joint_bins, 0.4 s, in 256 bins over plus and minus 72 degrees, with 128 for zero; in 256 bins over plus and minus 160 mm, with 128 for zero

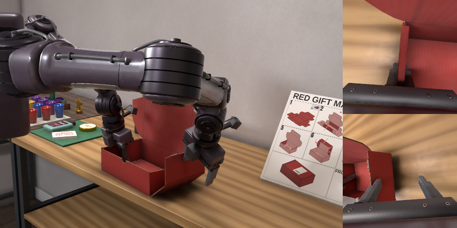R joints 99 67 -115 104 -43 11 -49, 526 -237 103, 28 45 -85, 3 -89 -46, 84. L joints 94 27 -119 96 -57 -16 -19, 522 113 18, 29 2 -96, 4 -100 -1, 9. Torso joints 756. Base. Camera -219 -996 543, 62 73 -26, 77 -64 3

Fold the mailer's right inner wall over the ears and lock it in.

129 117 129 134 129 119 143 202 128 128 128 128 128 128 128 0 129 128 128 128
